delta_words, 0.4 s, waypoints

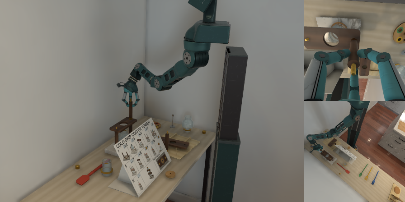R -113 812 2084, 0 100 0, 82 0 57, 19, tips 0 -19 151, 14 8 151, -16 9 151. Base. Camera 1094, 1 35 94, 100 -3 0

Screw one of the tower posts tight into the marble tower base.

R right 1 near 1 cw 50 close 16t500521488i473485480m528484480 B500500500
